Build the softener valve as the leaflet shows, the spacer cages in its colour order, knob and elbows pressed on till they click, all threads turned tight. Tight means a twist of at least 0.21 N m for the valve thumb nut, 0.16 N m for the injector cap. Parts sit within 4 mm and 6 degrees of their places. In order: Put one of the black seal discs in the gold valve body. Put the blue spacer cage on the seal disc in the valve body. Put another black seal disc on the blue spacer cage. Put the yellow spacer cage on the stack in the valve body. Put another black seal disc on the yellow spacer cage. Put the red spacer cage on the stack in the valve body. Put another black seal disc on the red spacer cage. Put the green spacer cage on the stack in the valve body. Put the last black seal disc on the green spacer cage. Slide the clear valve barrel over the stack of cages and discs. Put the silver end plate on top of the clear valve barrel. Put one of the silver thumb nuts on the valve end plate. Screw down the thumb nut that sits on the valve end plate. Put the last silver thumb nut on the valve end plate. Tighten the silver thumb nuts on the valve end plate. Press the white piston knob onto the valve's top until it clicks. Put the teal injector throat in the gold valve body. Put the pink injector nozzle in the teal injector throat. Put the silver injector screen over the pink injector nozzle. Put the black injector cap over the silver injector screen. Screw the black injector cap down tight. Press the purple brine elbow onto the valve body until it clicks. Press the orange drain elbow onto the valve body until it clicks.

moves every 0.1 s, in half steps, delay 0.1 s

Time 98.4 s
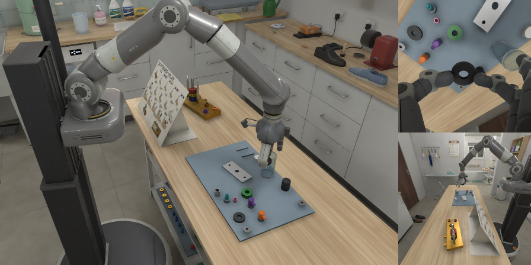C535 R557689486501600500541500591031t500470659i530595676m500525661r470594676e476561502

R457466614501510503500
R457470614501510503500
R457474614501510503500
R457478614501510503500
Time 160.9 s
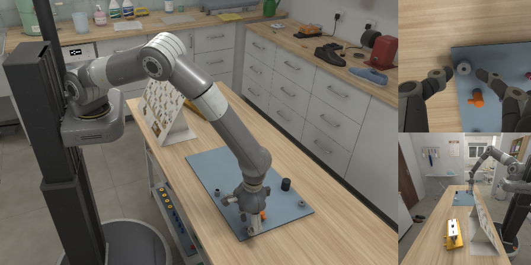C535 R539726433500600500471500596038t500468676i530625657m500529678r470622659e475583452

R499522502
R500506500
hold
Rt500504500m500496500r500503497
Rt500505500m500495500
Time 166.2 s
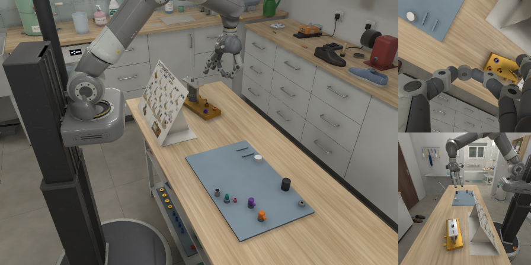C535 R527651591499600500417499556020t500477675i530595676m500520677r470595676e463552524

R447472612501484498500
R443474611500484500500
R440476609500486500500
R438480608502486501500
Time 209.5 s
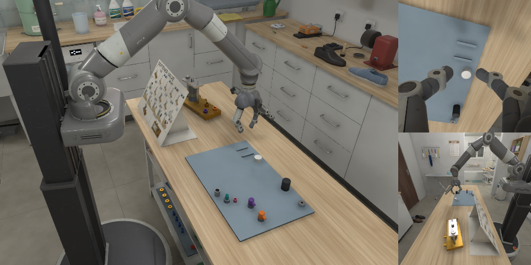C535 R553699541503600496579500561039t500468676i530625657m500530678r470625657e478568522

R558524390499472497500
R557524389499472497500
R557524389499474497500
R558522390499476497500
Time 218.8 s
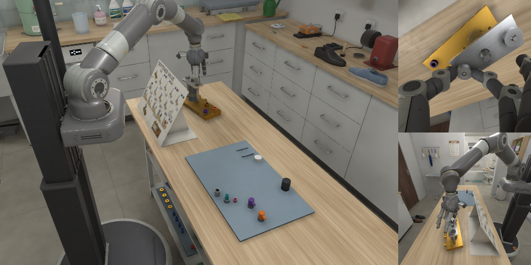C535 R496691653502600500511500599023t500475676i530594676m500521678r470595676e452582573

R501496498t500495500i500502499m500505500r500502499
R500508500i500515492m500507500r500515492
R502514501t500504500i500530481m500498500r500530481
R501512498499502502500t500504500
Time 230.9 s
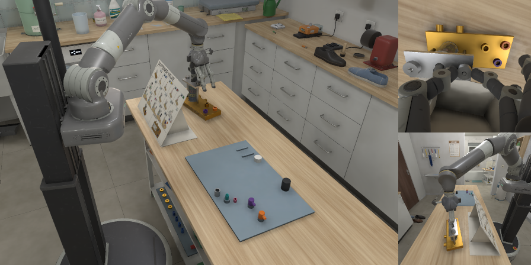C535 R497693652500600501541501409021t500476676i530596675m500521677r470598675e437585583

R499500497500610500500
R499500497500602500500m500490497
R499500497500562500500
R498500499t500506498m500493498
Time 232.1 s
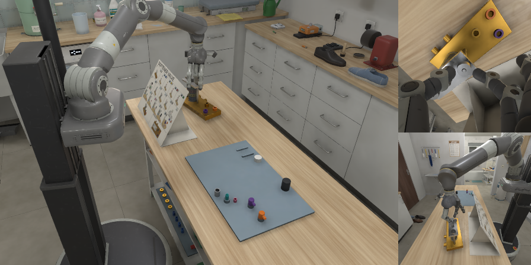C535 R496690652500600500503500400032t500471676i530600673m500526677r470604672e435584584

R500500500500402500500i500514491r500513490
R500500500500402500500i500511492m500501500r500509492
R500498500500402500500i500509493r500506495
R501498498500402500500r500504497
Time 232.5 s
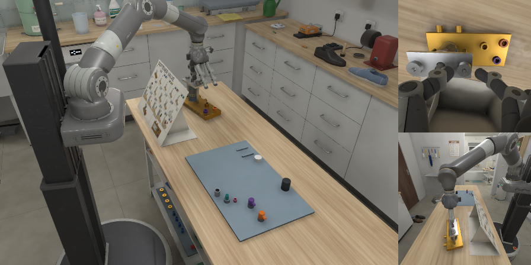C535 R497690652501600500578500437036t500469676i530620660m500529678r470622659e440582581

R500500500500404500500i500504497r500502498
R500500500500404500500
R500500500500402500500
R500500500500402500500r500501499
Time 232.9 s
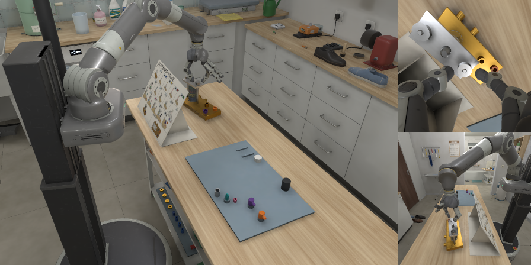C535 R497690653501600500600499498036t500469676i530625657m500529678r470624657e445582578

R500500500500402500500
R500498500500402500500
R500498500500402500500
R500498500500404500500
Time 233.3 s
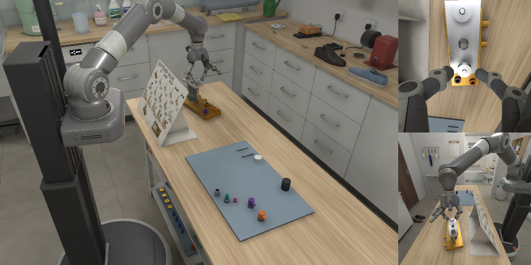C535 R497690653500600501573499568036t500469676i530625657m500529678r470625656e450581575

R500500500500404500500
R498502499500410500500
R501510498498444499500
R501518498t500504500m500496500
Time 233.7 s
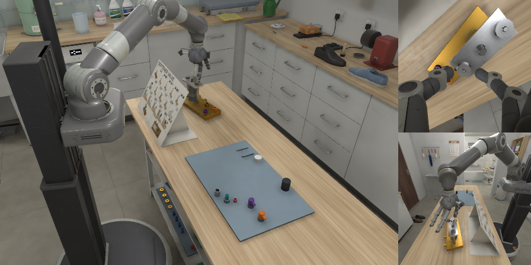C535 R496690653500600501513499599036t500469676i530625657m500529678r470625656e453582573

R497514501500502500500t500505500m500495500
Rt500505500m500495500
R501498498500504500500t500505500m500495500
Rt500503499m500496499r500499501
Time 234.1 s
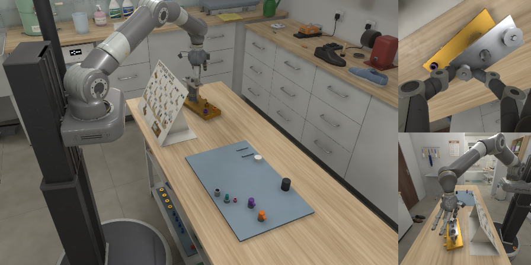C535 R496693653500600500512500599027t500473676i530625657m500524678r470625656e454583573

Rt500506498i500497502m500492497r500496503
Rt500509497i500493506m500487495r500493506
R500500500500508500500t500509497i500492506m500486495r500492506
R500498500500544500500t500509497i500492506r500492506
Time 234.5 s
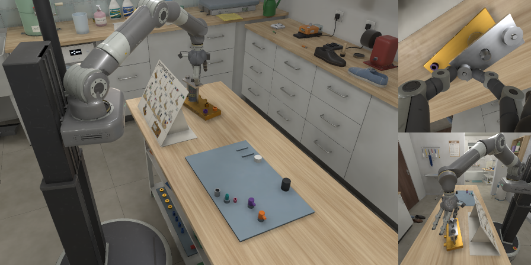C535 R496693653500600500513500599023t500475675i530620661m500522677r470620660e453584573

R500498500502584501500i500492506r500492506
R500498500502602501500i500492505r500492505
R501498498500606500500i500492505r500492505
R501500498500604500500i500492505r500492505
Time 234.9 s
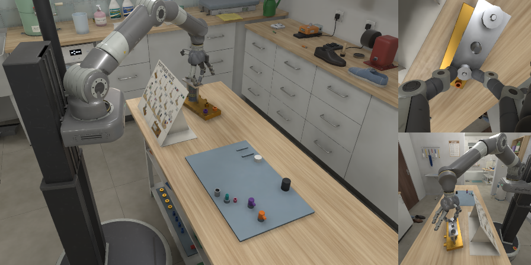C535 R497693653500600500569500572023t500476675i530610668m500522677r470610667e449583576

R501500498500604500500i500492505r500493504
R501498498500604500500i500492505r500493504
R501500498500604500500i500492504r500493504
R501500498500604500500
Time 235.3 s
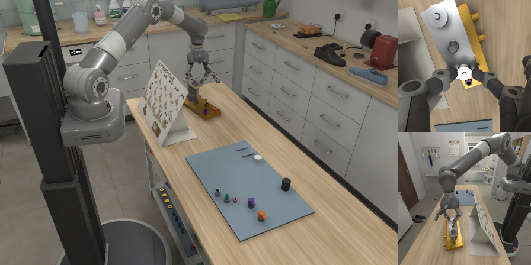C535 R497693653500600500600500500023t500475675i530601674m500522677r470602672e445583579

R499498497500604500500r500495503
R499498497500606500500i500497501r500495502
R499500497500608500500
R499500497500610500500
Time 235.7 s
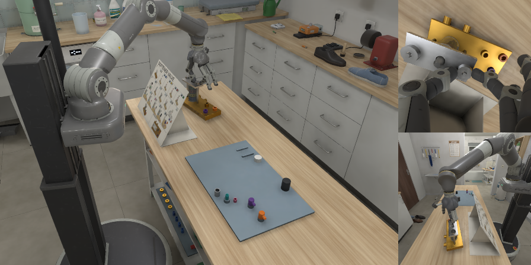C535 R497693652500600500568500427022t500476675i530596676m500521677r470595676e439584582

R500500500500610500500
R500500500500610500500
R500500500500610500500
R500500500500584500500
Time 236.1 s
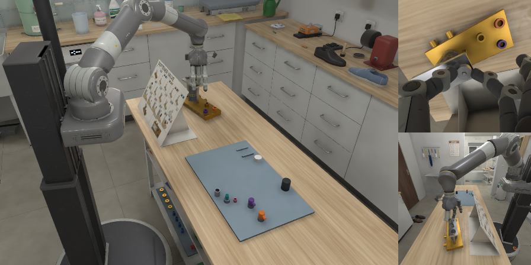C535 R496693652500600501490501401021t500476675i530595676m500520677r470594676e434587585

R500500500500538500500
R501498498t500505499m500494499
Rt500499500m500499500
R501492498t500498500m500501500
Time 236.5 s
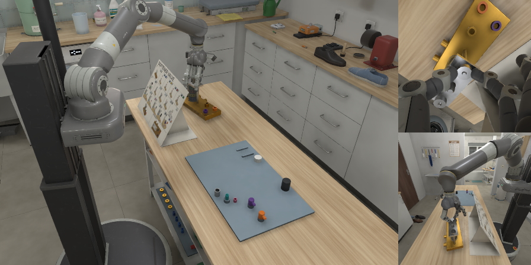C535 R496693652500600501463501407022t500475676i530595676m500521677r470594676e433587586

R499484497t500497500m500503500
R500482500500478500500t500496500m500504500
R500490500498438499500t500496500i500507497m500505500r500507497
R500498500498410499500i500518490m500505500r500515492
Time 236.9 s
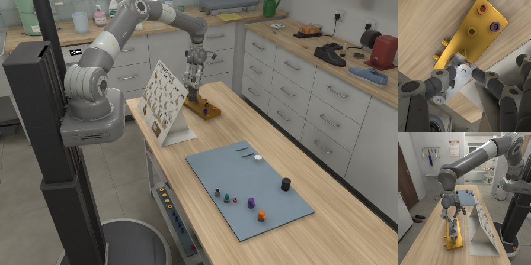C535 R496690652500600500476500403029t500472676i530595676m500524678r470594676e434585585

R500500500500402500500t500498500i500520489r500522488
R500500500502402501500i500518488r500517489
R501500498500402500500t500499500i500514490r500513491
R503500499500402500500i500509492r500510492
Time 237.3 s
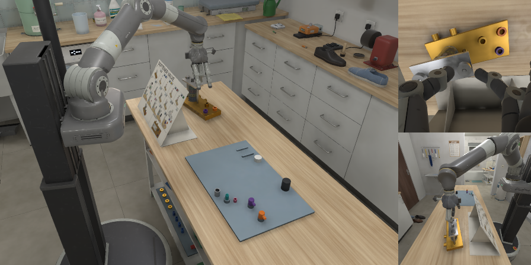C535 R496690652500600500549500413035t500470676i530616664m500528678r470615664e439583582

R502498501500402500500i500506495
R500498500500402500500
R500500500500402500500
R500500500500404500500r500501499
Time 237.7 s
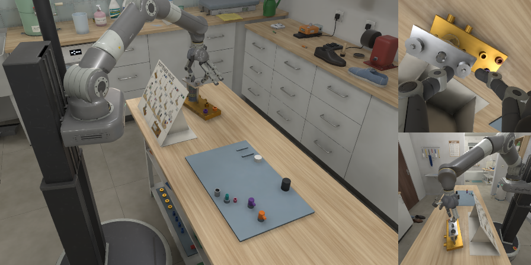C535 R497690652501600500596500471036t500469676i530624657m500528678r470624658e444582578

R500500500500404500500
R500500500500402500500
R500500500500402500500i500500499
R500498500500402500500
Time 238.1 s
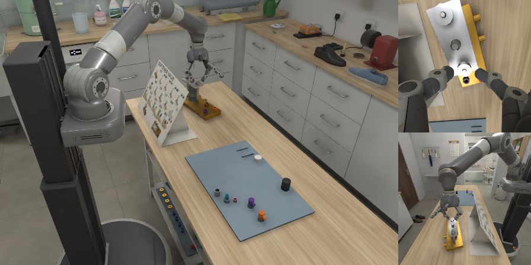C535 R497690653500600500585499553036t500469676i530624658m500528678r470625657e448582576

R500498500500402500500i500501499
R498500499500404500500
R498500499500402500500
R500506500498424499500
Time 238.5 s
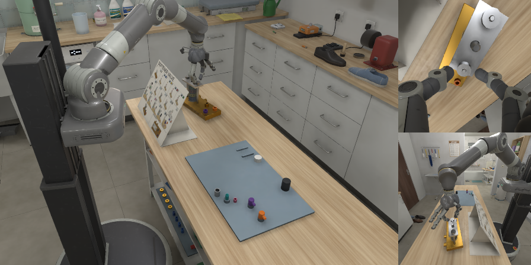C535 R496690653500600501534499594036t500469676i530625656m500528678r470625657e453582573

R500514500500466500500
R498516499t500505500m500496500
R501508498500504500500
R500502500500506500500
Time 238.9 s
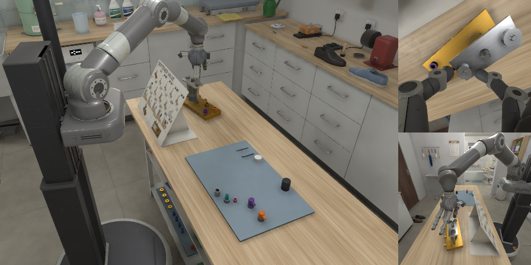C535 R496693653500600500510500599032t500471676i530625657m500527678r470625657e454583573

Rt500505500m500496500
Rm500496500
Rt500502499i500499501m500498499r500499501
Rt500505498i500494505m500493498r500495505
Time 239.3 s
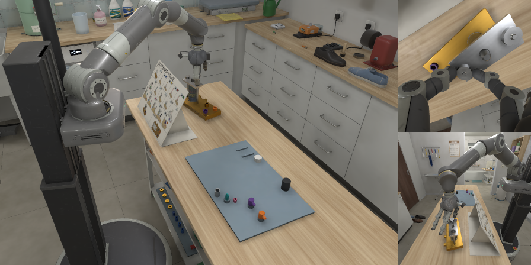C535 R496693653500600500512500599025t500474676i530625657m500523678r470625657e454583573

R500500500500524500500t500508497i500493506m500488496r500493506
R500500500500568500500t500509497i500493506m500488496r500493506
R500498500500596500500t500510497i500492506m500488496r500492506
R501498498500604500500i500492506m500488496r500492506
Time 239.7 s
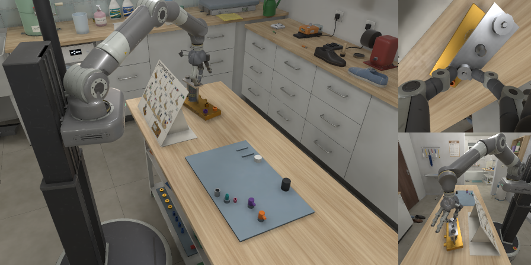C535 R497693653500600500554500584023t500475675i530617663m500522677r470617664e451583574

R501498498500604500500i500492506r500492506
R501500498500604500500i500492505r500492505
R501500498500604500500i500492505r500492505
R501498498500604500500i500492505
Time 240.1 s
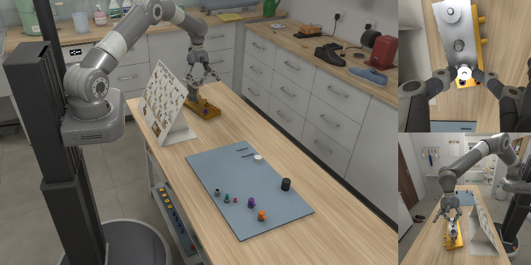C535 R497693653500600500598500520023t500476675i530607670m500522677r470607671e447583577

R501500498500604500500i500492505r500494503
R502500496500606500500
R502498496500606500500i500497501r500495502
R501500498500606500500i500499500r500495502
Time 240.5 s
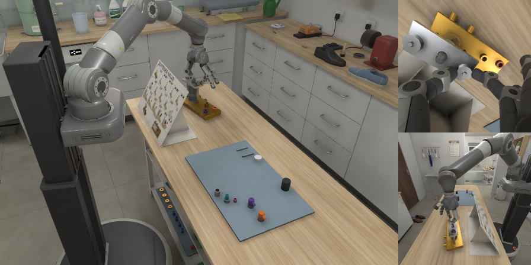C535 R497693652500600500581500442023t500475675i530599675m500522677r470600674e442584581

R501500498500608500500i500499500r500495502
R499500497500610500500i500497501r500496502
R499500497500610500500
R499500497500608500500i500496501
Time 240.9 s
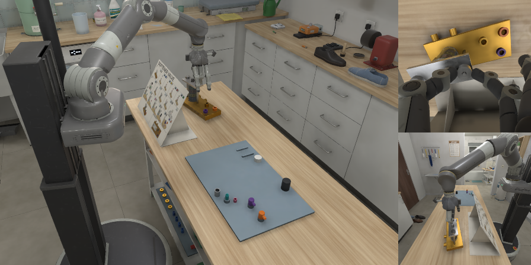C535 R497693652500600500511500401023t500475675i530596676m500521677r470595676e436585584

R499500497500602500500
R498500499500562500500
R498498499498520499500t500507498m500491497
Rt500502499i500501500m500497499
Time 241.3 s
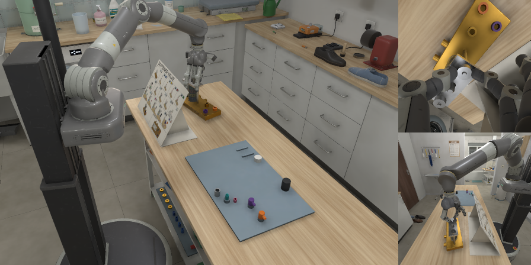C535 R497693652500600500462500407023t500475676i530594676m500521677r470595676e433587586

R498496499t500499500m500501500
R498488499t500498500m500502500
R499482497500492500500t500497500m500503500
R501486498500458500500t500496500i500502499m500504500r500502499
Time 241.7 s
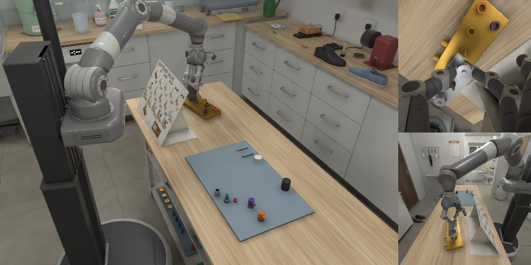C535 R496691652500600500465500406027t500473676i530595676m500523677r470595676e433586586

R500494500500420500500t500496500i500515492m500505500r500515492
R502498501500404500500i500517491r500520489
R502500501500402500500t500498500i500516490m500503501r500522486
R501500498500402500500i500515489r500515489
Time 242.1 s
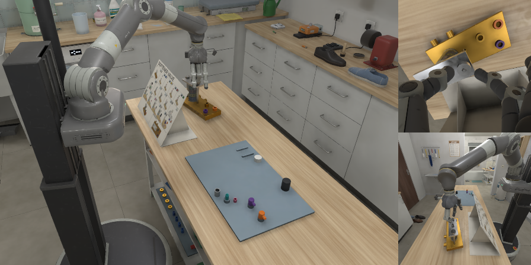C535 R497690652501600500531500405035t500470676i530611668m500528678r470613666e437584583

R501500498500402500500i500513490r500510492
R500498500500402500500r500506495
R500498500500404500500i500505496
R500500500500404500500r500501499
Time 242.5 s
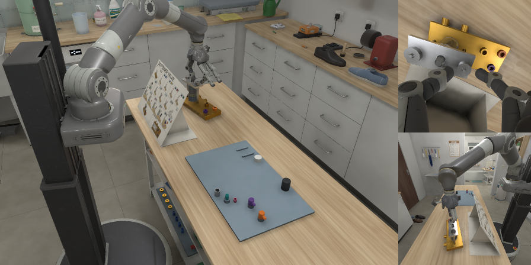C535 R497690652501600500588499453037t500469676i530623658m500529678r470624658e442582579

R500500500499402502500
R502500501499402502500i500501499r500501499
R500500500500402500500r500502498
R498500499500402500500
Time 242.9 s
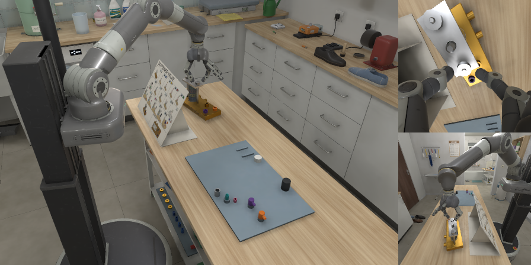C535 R497690653500600500596500527037t500469676i530624657m500529678r470623659e447582577

R500498500500404500500
R500500500500404500500
R500500500500402500500r500503497
R500500500500402500500
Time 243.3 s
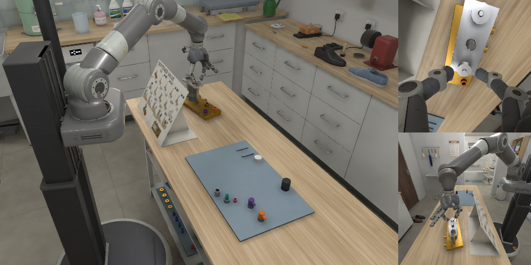C535 R497690653500600500551500586037t500469676i530625657m500529678r470623659e451582574

R500500500500410500500
R498510499500444500500
R498518499t500504500m500495500r500502498
R500514500500502500500t500505500
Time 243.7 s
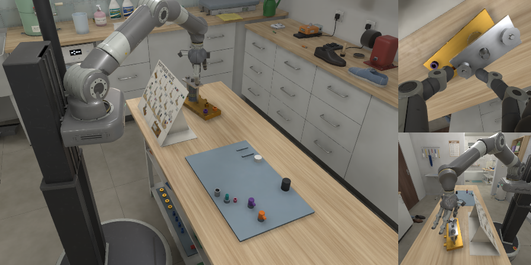C535 R496692653500600500510500600036t500469676i530625657m500529678r470622659e454583573

R502504501500506500500m500494500
Rt500505500m500495500r500503497
Rt500501500m500497499
Rt500505499i500497503m500493498r500502498
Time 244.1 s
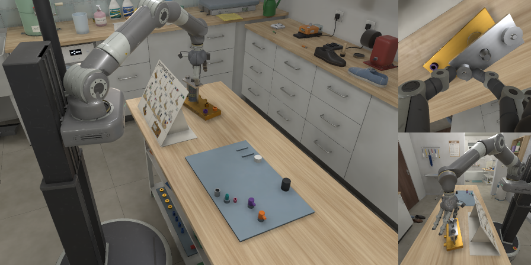C535 R497693653500600500512500599024t500474676i530625657m500522678r470621660e454584573

Rt500508498i500493506m500488496r500498502
R500498500500508500500t500510497i500493506m500486495r500494505
R501498498500544500500i500492506r500492506
R501498498500584500500i500492506r500492506
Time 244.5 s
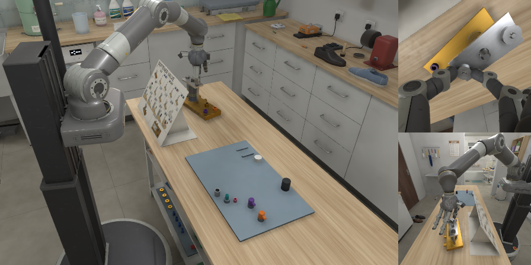C535 R497693653500600500527500596021t500476676i530617663m500520678r470616665e453583573

R500498500500602500500i500492506m500488496r500494505
R500498500500606500500t500507498i500492505m500489497r500494504
R501498498500606500500i500492505r500496503
R501498498502604501500i500492505m500490497r500498501
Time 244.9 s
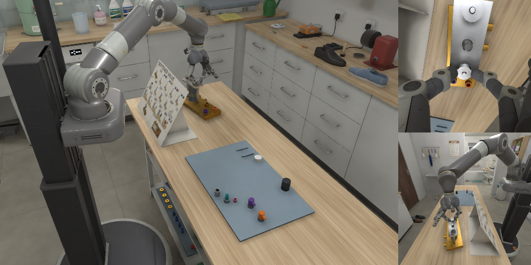C535 R497693653500600500588500548021t500476676i530608670m500520678r470606671e449583576

R499500497502604501500t500506498i500492505m500491497
R499500497500604500500i500492504m500492497
R499500497500604500500t500505498i500496502m500493497r500504497e468502519
R498500499500604500500m500493498r500506496
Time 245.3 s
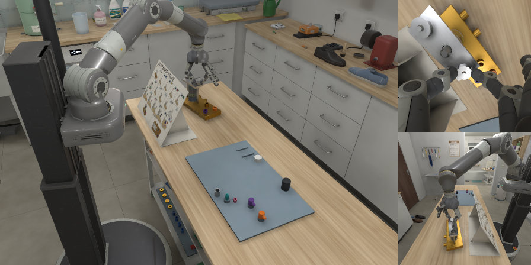C535 R497693652500600501595500470021t500476676i530599675m500521678r470603673e443583579

R499500497500606500500
R499500497500608500500t500506498i500499500m500490497
R499500497500610500500t500507498i500498501r500504497
R498500499500610500500i500497501r500503498
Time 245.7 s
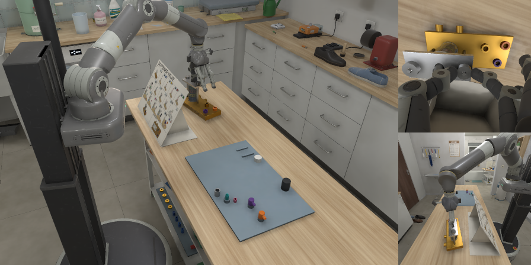C535 R497693652500600500541500409021t500475676i530598675m500520678r470605672e437585583

R498500499500608500500t500507498i500497501
R498500499500610500500m500491497
R498498499500584500500
R500500500500538500500
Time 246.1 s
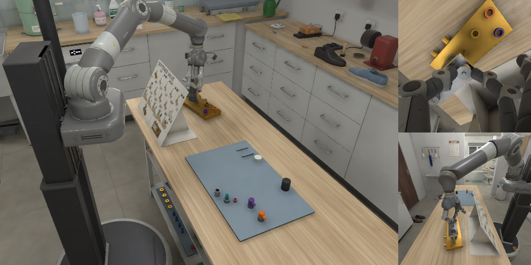C535 R496693652500600500466500406021t500475676i530595676m500520678r470605672e432587586

R500498500500508500500t500503499m500496499r500501499
R500496500500500500500t500499500m500499500r500500501
R500492500t500498500m500501500r500501500
R498484499t500497500m500503500
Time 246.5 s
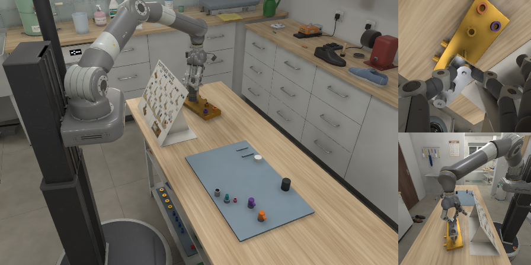C535 R496692652500600500463500407024t500474676i530595676m500522678r470600675e432587586

R498482499500474500500t500496500m500504500
R501492498500430500500t500495500i500509496m500507500r500509494
R503498499500402500500i500519490
R503500499500392500500i500520488r500512492
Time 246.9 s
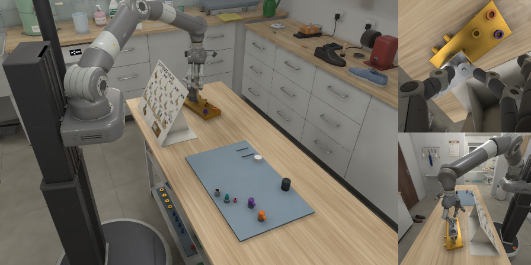C535 R496690652500600500507500400034t500470676i530603672m500527678r470606671e435584584

R500500500500392500500i500516489
R500500500500392500500i500512490r500515488
R503498499500392500500i500509493
R503498499500392500500i500506495
